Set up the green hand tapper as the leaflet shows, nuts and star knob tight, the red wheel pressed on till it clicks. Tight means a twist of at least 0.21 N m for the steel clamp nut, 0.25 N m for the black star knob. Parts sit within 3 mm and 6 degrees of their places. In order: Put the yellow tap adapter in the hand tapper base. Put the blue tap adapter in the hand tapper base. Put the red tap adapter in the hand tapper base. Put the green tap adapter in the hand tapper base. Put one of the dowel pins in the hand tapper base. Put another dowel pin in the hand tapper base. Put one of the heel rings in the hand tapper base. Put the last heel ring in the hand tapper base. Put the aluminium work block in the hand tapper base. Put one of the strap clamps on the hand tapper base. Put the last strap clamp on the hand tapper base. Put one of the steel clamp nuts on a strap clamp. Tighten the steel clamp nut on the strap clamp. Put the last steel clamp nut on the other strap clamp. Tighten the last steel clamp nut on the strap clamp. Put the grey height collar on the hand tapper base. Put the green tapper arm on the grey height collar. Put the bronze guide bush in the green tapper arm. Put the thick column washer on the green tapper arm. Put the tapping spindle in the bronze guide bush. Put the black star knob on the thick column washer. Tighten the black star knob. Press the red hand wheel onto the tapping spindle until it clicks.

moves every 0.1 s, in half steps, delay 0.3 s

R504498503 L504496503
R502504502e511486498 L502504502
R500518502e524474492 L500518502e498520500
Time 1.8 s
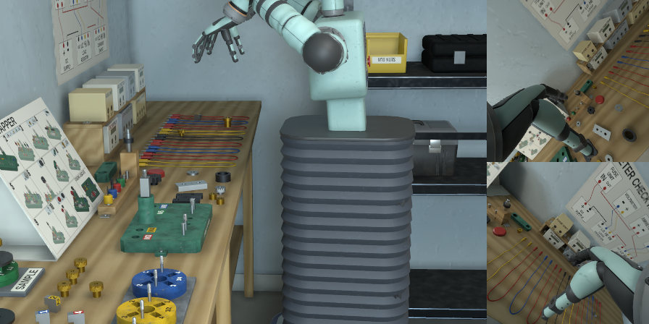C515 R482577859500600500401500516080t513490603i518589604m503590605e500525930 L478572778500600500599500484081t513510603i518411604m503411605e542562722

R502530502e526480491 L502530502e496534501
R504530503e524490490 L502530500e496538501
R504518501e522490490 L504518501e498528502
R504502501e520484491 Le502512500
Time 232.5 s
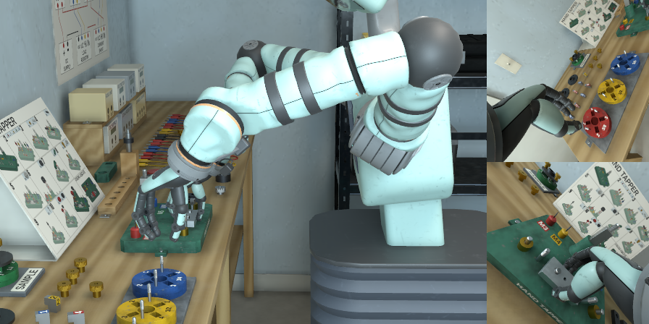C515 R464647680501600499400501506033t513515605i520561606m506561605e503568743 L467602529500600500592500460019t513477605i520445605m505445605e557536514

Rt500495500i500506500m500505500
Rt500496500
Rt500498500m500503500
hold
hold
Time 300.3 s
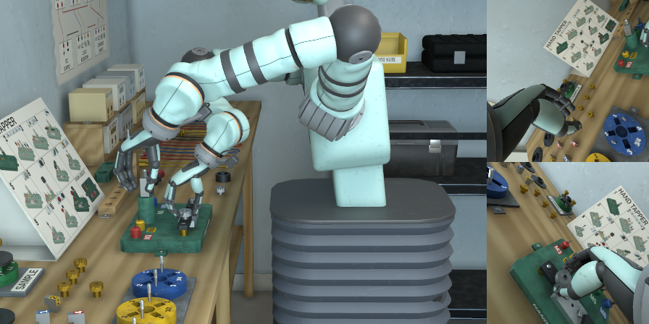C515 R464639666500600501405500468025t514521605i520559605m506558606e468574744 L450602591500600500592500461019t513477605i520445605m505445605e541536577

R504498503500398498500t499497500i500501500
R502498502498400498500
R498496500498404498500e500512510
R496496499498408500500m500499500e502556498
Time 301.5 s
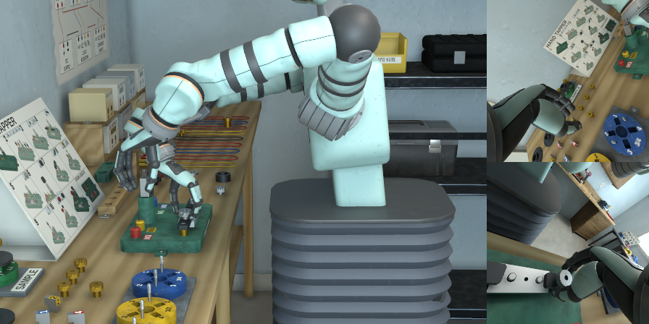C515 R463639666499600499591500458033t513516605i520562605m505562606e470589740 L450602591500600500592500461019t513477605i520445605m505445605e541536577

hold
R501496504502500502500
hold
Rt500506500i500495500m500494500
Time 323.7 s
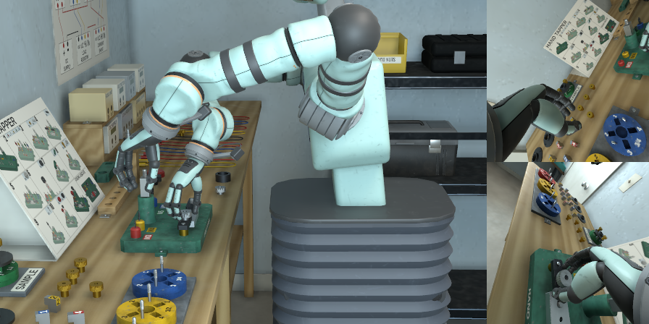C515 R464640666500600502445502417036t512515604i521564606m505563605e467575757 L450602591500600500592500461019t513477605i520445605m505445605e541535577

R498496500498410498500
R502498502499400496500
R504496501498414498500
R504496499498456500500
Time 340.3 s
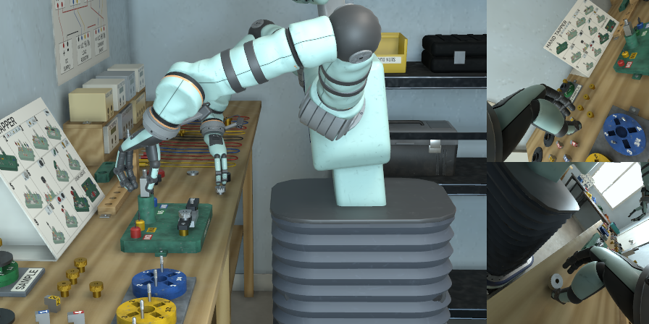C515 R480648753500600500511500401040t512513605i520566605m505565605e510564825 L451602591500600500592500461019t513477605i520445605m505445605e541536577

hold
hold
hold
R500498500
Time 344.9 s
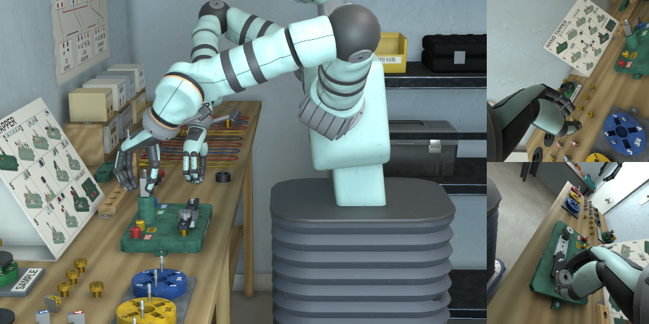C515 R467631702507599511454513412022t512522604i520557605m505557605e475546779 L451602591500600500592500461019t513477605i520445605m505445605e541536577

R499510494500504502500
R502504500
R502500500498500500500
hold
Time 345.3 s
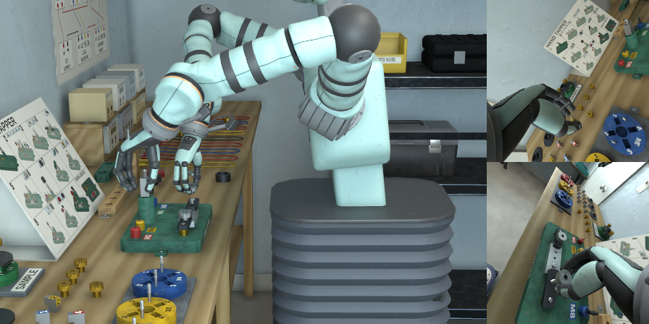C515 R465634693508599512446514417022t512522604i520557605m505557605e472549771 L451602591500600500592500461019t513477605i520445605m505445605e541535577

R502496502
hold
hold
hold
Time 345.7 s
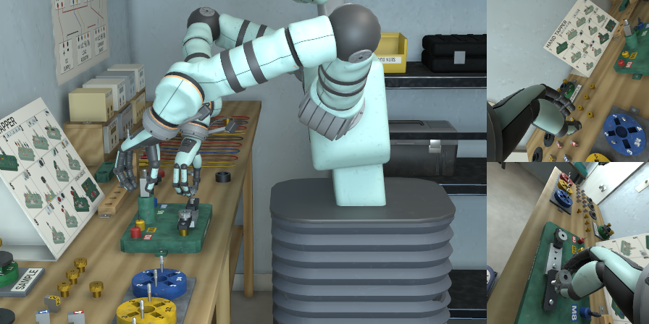C515 R465635693508599511446514417022t512522604i520557605m505557605e472549771 L451602591500600500592500461019t513477605i520445605m505445605e541535577

Re497512506
Re493540517
Re491566529
R502498502e493574529
Re497572528
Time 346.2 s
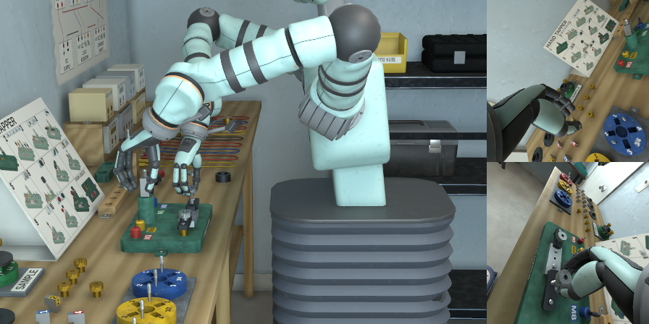C515 R465635693508599511446514417022t512522604i520557605m505557605e471553774 L451602591500600500592500461019t513477605i520445605m505445605e541536577

Re499552518
hold
hold
hold
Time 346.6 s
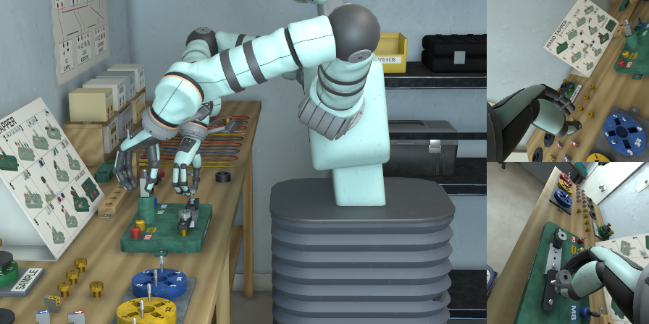C515 R465635693508599511446514417022t512522604i520557605m505557605e470567779 L450602591500600500592500461019t513477605i520445605m505445605e541535577

hold
R503504505502500500500
R503510505502500498500
R502508502t502508498
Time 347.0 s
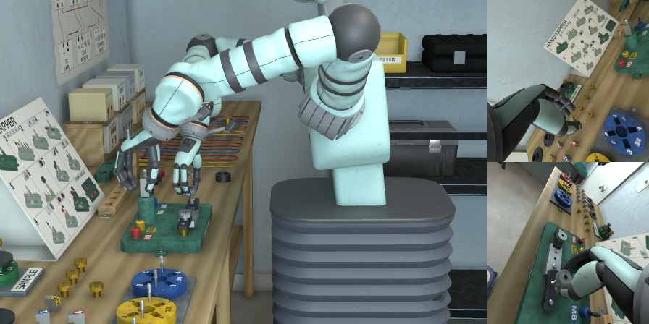C515 R465635693508599511446514417022t512522604i520557605m505557605e470567779 L450602591500600500592500461019t513477605i520445605m505445605e541535577

R502506502
R503504505
R505500507
R507498507493500505500
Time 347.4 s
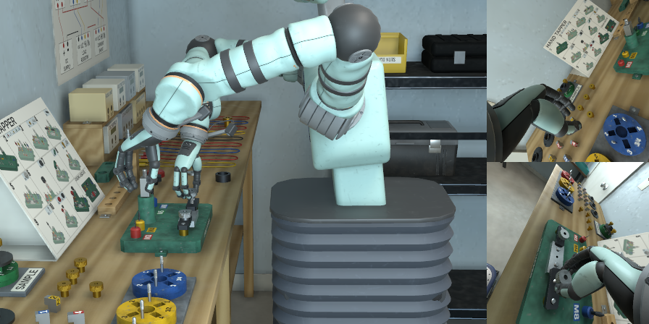C515 R465637694509599512446515417022t513522604i520557605m505557605e470569779 L451602591500600500592500461019t513477605i520445605m505445605e541535577

R507500505486500510500
R505502505486500510500
R505502505488500510500
R504502503491500506500
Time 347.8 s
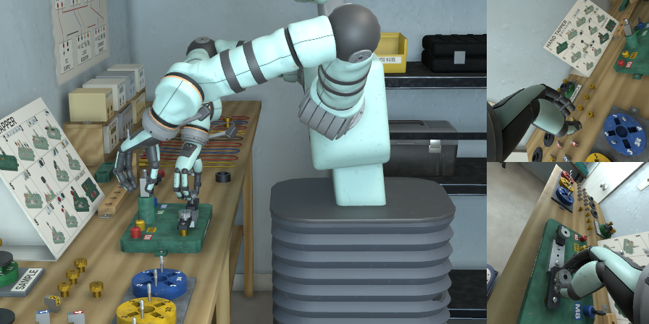C515 R465638694506599509445511417022t514522604i520557605m505557605e471572782 L450602591500600500592500461019t513477605i520445605m505445605e541535577

hold
Rt499508499i500495499
hold
hold
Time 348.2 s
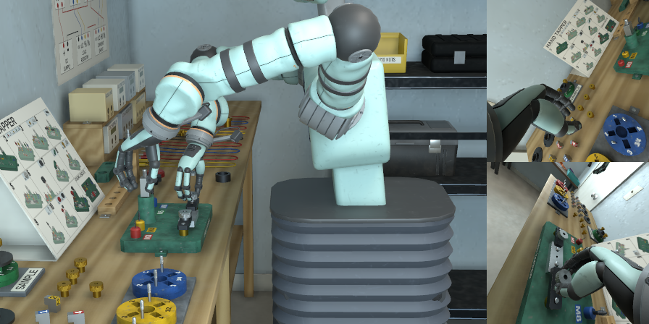C515 R465639694501600501445501416022t514523604i520557605m505557605e472576786 L451602591500600500592500461019t513477605i520445605m505445605e541535577

R504496503502544500500
R504498503502586500500
R504498501502598502500
R504498501502600502500e475478406
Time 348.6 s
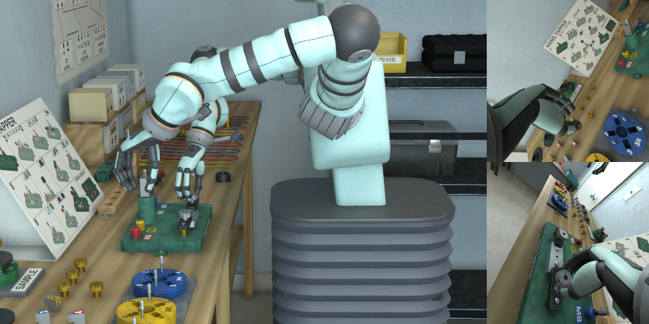C515 R465639694501600501441502420021t513523605i520557605m505557605e471576784 L450602591500600500592500461019t513477605i520445605m505445605e541535577

R504498501502600502500t502507498m500495499
R502496500502592502500
R502496502502558502500
R504496503
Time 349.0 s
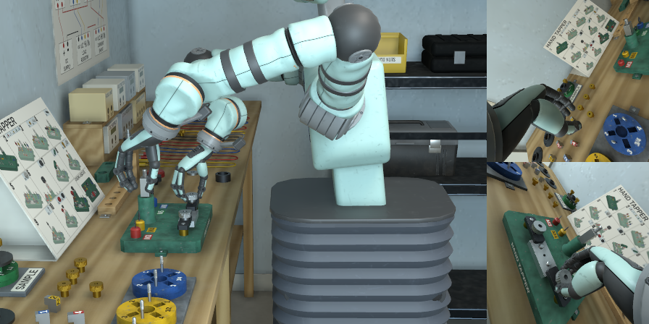C515 R466639694502600501402502482021t512523605i521557605m505557605e467572765 L451602591500600500592500461019t513477605i520445605m505445605e541535577

Rt503508498
hold
Rt502506499i499497499m500497499
R502498500500494502500t500502500i500499500m500499500
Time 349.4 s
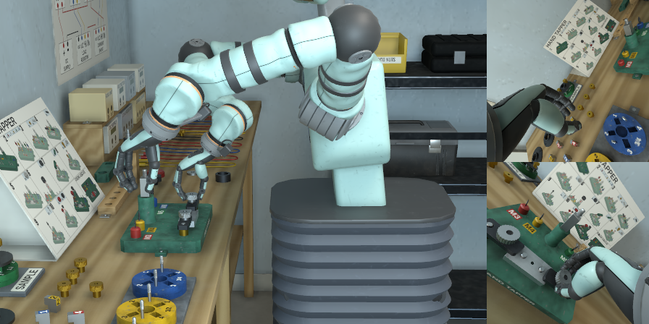C515 R465639694501600501401501516021t512523605i521556605m505557605e467568756 L450602591500600500592500461019t513477605i520445605m505445605e541535577

R502498502498482502500t499500500i500501500m500501500
R502498502498448500500t499499500m500502500
R502500500500412500500t499498500i500502500m500503500
R502498502498396500500t499498500i500502500m500502500
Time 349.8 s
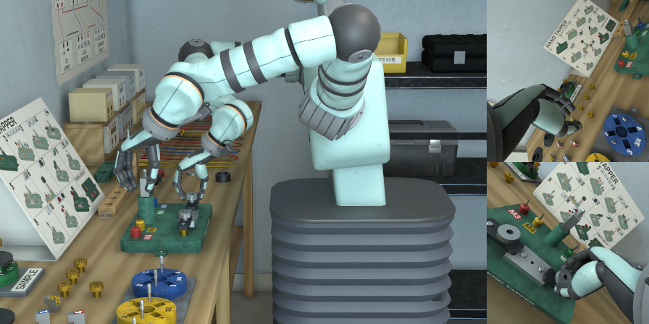C515 R465639694500600501401500514022t513522605i521557605m505557605e467568757 L451602591500600500592500461019t513477605i520445605m505445605e541535577

R501498504498394500500t500495500i500505500m500504500e526520598
R501498504498392500500t500496500i500504500
R504498501498394500500i499502500m500502500
R502496500496402499500e510458524
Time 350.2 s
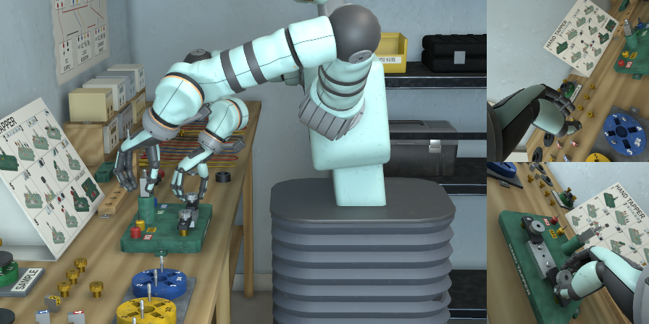C515 R465639694501600501414501449027t512520605i521559606m505560606e470577780 L450602591500600500592500461019t513477605i520445605m505445605e541535577

R500496502496412499500
R498494502498418500500e498486491
R496494499498414500500e497546495
R500496500498408498500t501500500
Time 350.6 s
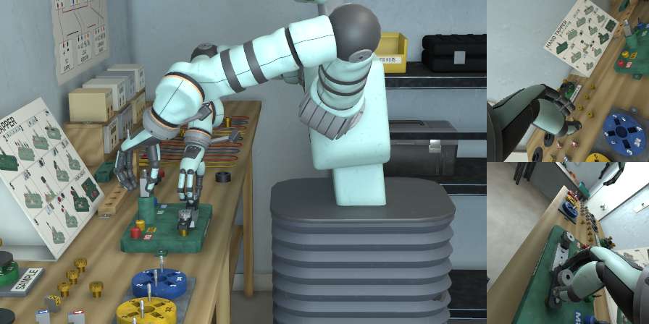C515 R466639695500600502475502403033t512516605i520562606m505562606e472570786 L451602591500600500592500461019t513477605i520445605m505445605e541536577

R504496501498400498500
R504496499498394498500
R502496498500392500500
R502498500500394500500
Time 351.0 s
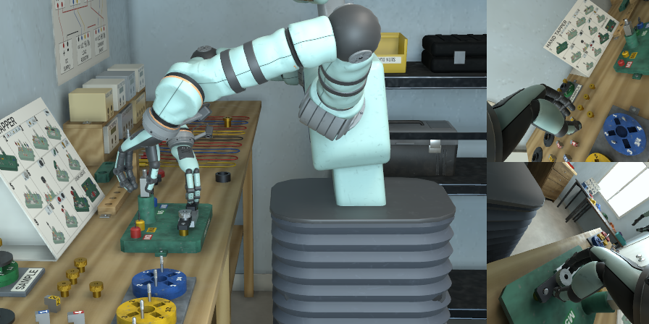C515 R465639694499600501533501405033t512516605i520562606m505562606e472577784 L451602591500600500592500461019t513477605i520445605m505445605e541535577

R504498501502394500500
R504496501502404500500
R502496502502444500500
R502496502502482502500
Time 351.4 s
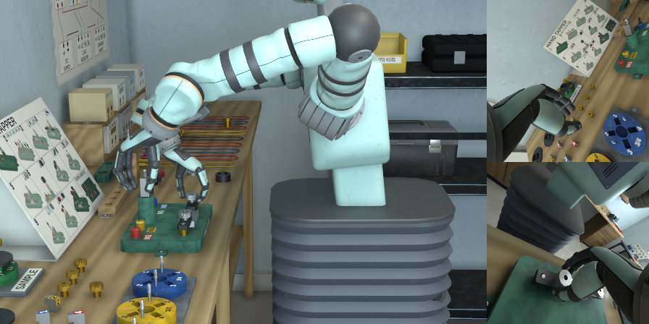C515 R465639694500600499595499469033t513516605i520562606m505562606e468583763 L450602591500600500592500461019t513477605i520445605m505445605e541535577

R501498504502496502500
hold
hold
Rt500505500i500496500m500496500
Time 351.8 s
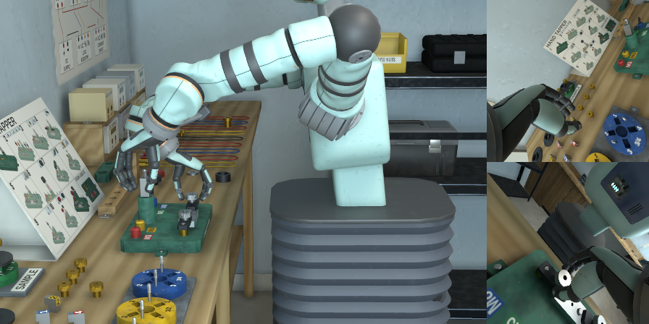C515 R465639694501600499600499504033t513516605i520562606m505562606e467583757 L451602591500600500592500461019t513477605i520445605m505445605e541535577

Rt500506500i500494500m500494500
Rt500506500i500494500
Rt500506500i500494500m500494500
Rt500500499i500498500m500494500
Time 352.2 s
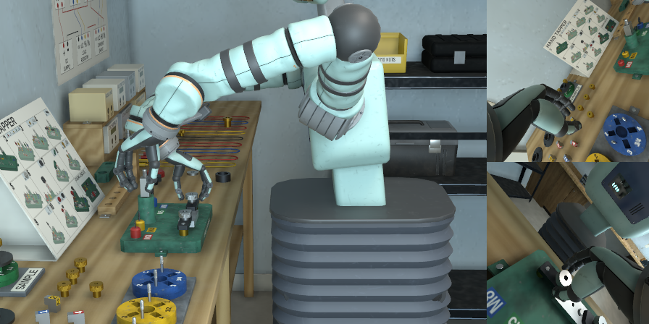C515 R465639694500600500600500505030t513518605i520560606m505561606e467583757 L451602591500600500592500461019t513477605i520445605m505445605e541535577

Rt500504499i500497499m500498499
Rt500509498i499495499m500497498
Rt501515496i499494498m500495497
R502498502500510500500i499494498
R504498503500552500500t501514496i499493498m500494498e501500539
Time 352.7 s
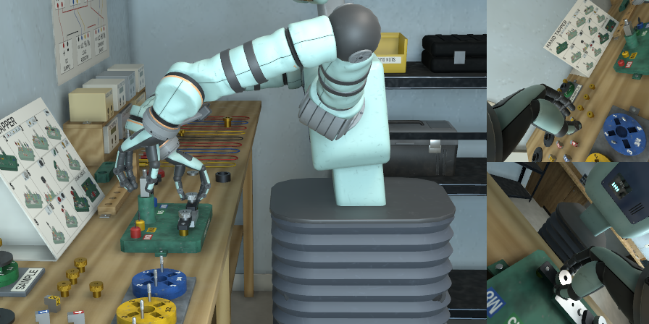C515 R465639694500600500600500504023t513521605i520556606m505556606e467583757 L451602591500600500592500461019t513477605i520445605m505445605e541535577

R504496501500590500500m500493498
R504496503500604500500t501509498i499495499m500495498
R502496502500608502500t501511498i499494499m500494498
R502498500498608502500t502512497e520484581
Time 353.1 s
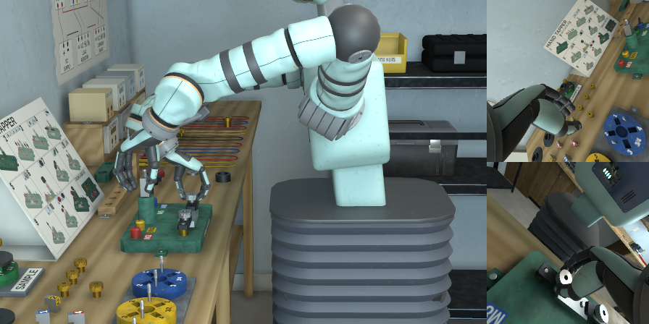C515 R465639694500600501595500467021t513522604i520555605m505556605e468583765 L450602591500600500592500461019t513477605i520445605m505445605e541535577

R502498502498608500500t502513497i499493498m499493498
R502498502498602500500
R502498502498592502500
R504498503498588500500e506460511
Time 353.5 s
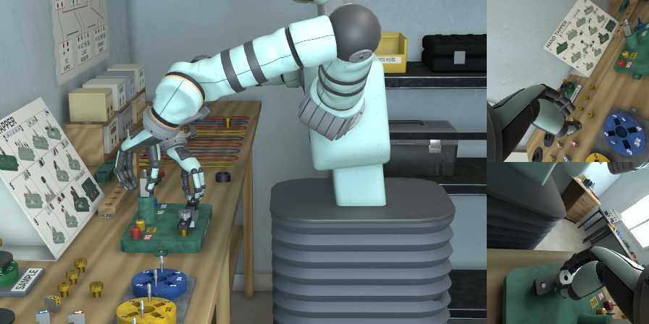C515 R465639694500600501539501408021t513522605i520555606m506556605e471579783 L451602591500600500592500461019t513477605i520445605m505445605e541536577

R504498503500586500500e504518509
R504498503500588500500
R502498502500600502500
R502498502500606502500
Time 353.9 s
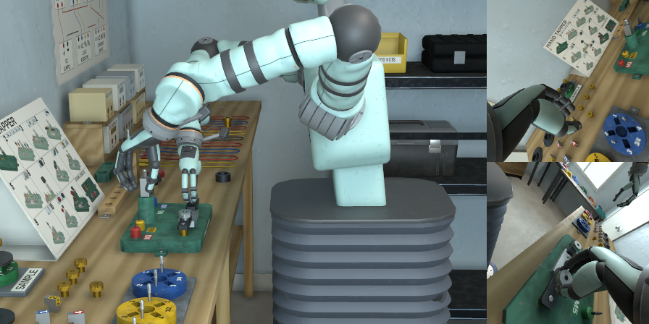C515 R465639694501600501472501404021t512522605i520555605m505557606e473573787 L451602591500600500592500461019t513477605i520445605m505445605e541536577

R502498502500608502500
R502498500502610502500
R502496500502610502500
R502496502503594505500e489440386
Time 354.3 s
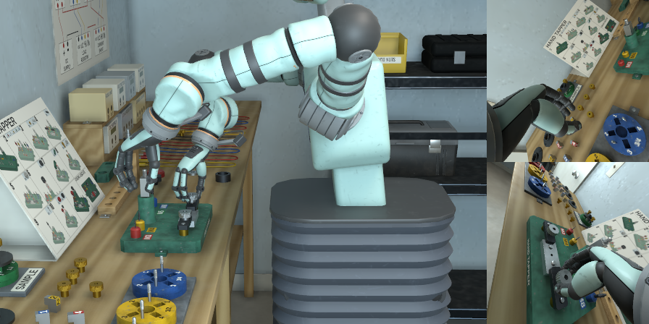C515 R465639694502600500412501453021t513523605i520556605m505556606e469578777 L451602591500600500592500461019t513477605i520445605m505445605e541535577

R502496502503554505500
hold
hold
hold
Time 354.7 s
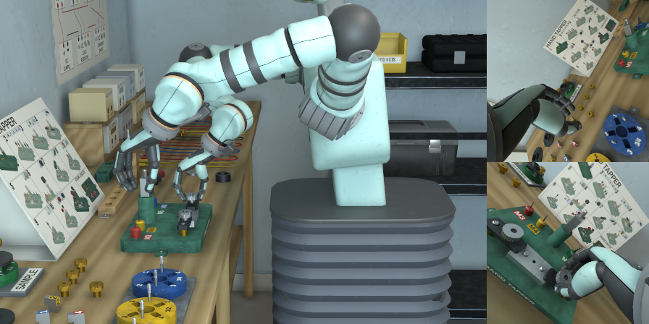C515 R465639694500600499401500516021t513523605i520556605m505556606e467569757 L451602590500600500592500461019t513477605i520445605m505445605e541535577

R502496502502494500500t501508498i499495499m500495498
R502496502502482500500t500502500i500499500m500499500
R502498502500446500500t499500500i500501500m500501500
R502498502500412500500t499499500i500501500m500502500
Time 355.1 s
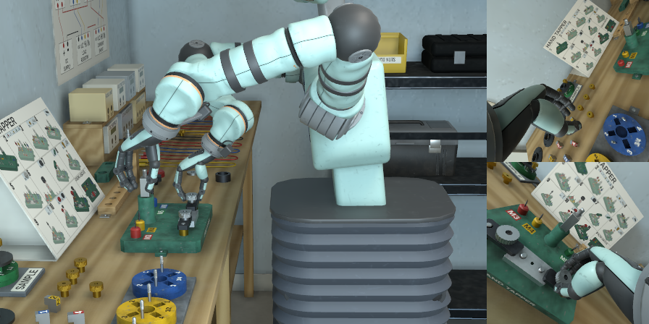C515 R465639694500600500401500515021t513522605i520556605m505556606e467569757 L451602591500600500592500461019t513477605i520445605m505445605e541535577

R503498505500396500500t499499500i500502500m500502500
R504498503498392500500t499498500i500503500m500503500
R502498500498392500500t500495500i500505500m500505500
R502496500498394500500i499505499
